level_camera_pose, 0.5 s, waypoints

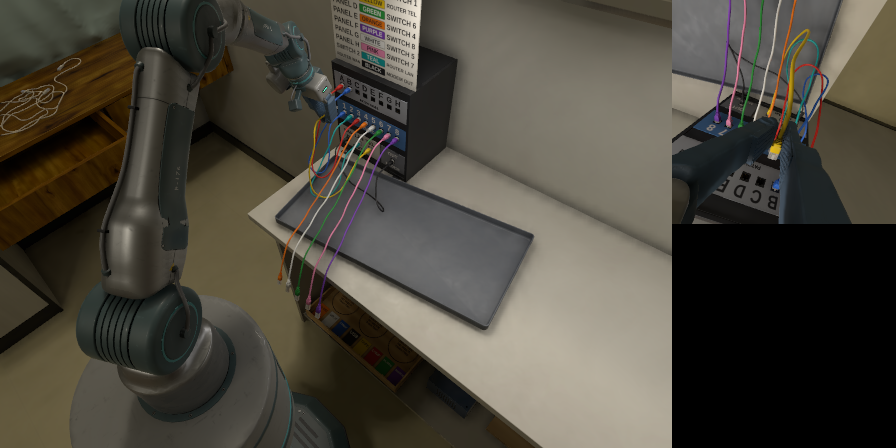R -87 689 938, 28 94 21, -76 8 65, 10. Base. Camera 1681, -7 77 64, 100 9 0
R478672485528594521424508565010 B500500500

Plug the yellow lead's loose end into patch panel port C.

R487673496528592526427503569000
